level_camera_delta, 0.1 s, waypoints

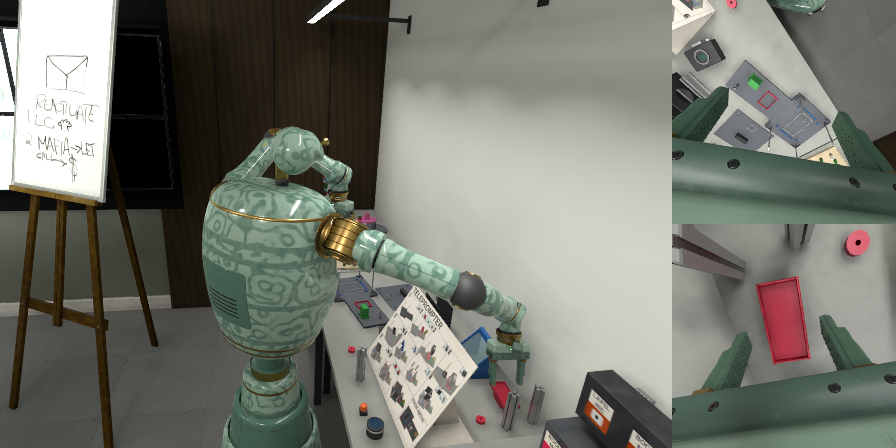R 538 843 1009, 2 97 -25, -99 0 -10, 73. L 23 542 1391, 0 100 0, -77 0 64, 110. Base. Camera 919, 1 35 94, 100 -4 0

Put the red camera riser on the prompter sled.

R504514498500500499500 L500500500 B500499500
